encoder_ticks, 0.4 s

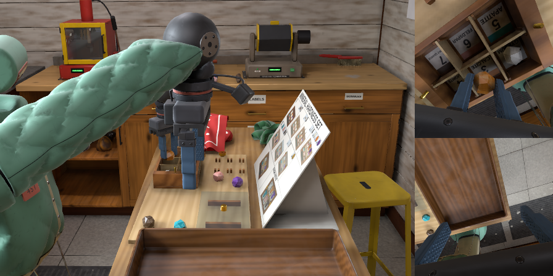R joints 130 62 -98 107 -63 110 -131, 631 -377 315, 0 0 -100, 0 -100 0, 110. L joints 130 68 -113 142 110 -88 29, 465 268 83, 0 0 -100, -67 -74 0, 32. Torso joints 468. Camera 730 -1106 628, -10 94 -34, 100 10 -1
3531,2753,930,3267,1328,3301,553,110,3528,2817,766,3664,3301,1050,2379,32,468

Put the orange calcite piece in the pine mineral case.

3531,2753,930,3267,1328,3301,553,110,3497,2821,754,3673,3261,1068,2384,22,468
